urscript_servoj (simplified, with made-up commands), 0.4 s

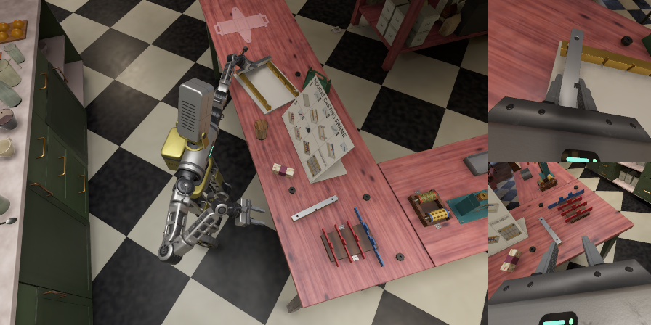R joints 64 84 -37 138 -111 67 45, 435 -266 1215, 83 18 -53, 21 -98 0, 46. L joints -17 53 93 53 -130 67 -45, 122 870 1001, 56 56 -62, 71 -70 0, 28. Torso joints 474. Base. Camera 522 -729 2547, -15 47 -87, 97 25 -3
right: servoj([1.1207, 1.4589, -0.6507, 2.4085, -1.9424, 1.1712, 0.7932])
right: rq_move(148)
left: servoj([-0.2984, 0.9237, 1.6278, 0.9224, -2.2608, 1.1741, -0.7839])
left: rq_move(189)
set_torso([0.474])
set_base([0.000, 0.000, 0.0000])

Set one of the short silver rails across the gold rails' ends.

right: servoj([1.1187, 1.4622, -0.6514, 2.4074, -1.9418, 1.1664, 0.7918])
left: servoj([-0.2979, 0.9076, 1.6045, 0.9404, -2.2711, 1.1562, -0.7810])
left: rq_move(213)
set_base([0.000, 0.000, -0.0001])
